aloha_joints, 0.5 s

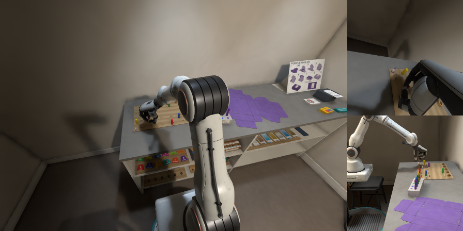R joints -4 24 103 39 41 -93, 663 157 868, 0 1 -100, 64 77 1, 0, tips 25 50 154, 26 79 156, 9 64 89, -14 60 80, -31 59 73. Torso joints 448. Base. Camera 22 137 1519, 70 -17 -69, -24 -97 0
[-0.072, 0.426, 1.790, 0.672, 0.719, -1.625, 0.00, 0.025, 0.050, 0.154, 0.026, 0.079, 0.156, 0.009, 0.064, 0.089, -0.014, 0.060, 0.080, -0.031, 0.059, 0.073, 0.448, 0.000, 0.000, 0.000]

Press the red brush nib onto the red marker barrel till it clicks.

[0.065, 0.361, 1.844, 0.662, 0.736, -1.629, 0.00, 0.026, 0.055, 0.152, 0.027, 0.075, 0.154, 0.010, 0.064, 0.089, -0.015, 0.061, 0.079, -0.031, 0.059, 0.072, 0.448, 0.000, 0.000, 0.000]
